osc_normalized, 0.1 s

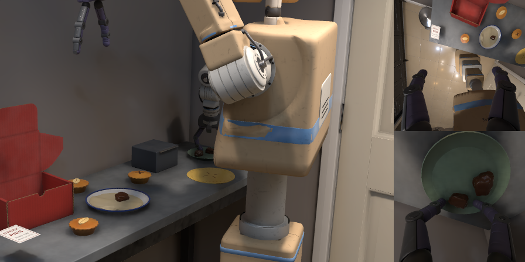R 345 -690 21, 5 -25 -97, 99 16 0, 54, tips 0 -35 146, 0 35 146. L 399 153 493, 1 0 -100, 0 -100 0, 126, tips 0 75 146, 0 -74 147. Base. Camera -261 1464 681, 28 -92 -26, -95 -30 3

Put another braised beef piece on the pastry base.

[0.000, 0.000, 0.000, 0.000, 0.000, 0.000, 0.35, 0.000, 0.040, 0.000, 0.000, -0.036, 0.000, 0.000, 0.000, 0.000, 0.000, 0.000, 0.000, -1.00, 0.000, 0.000, 0.000, 0.000, 0.000, 0.000, 0.000, 0.000, 0.000]
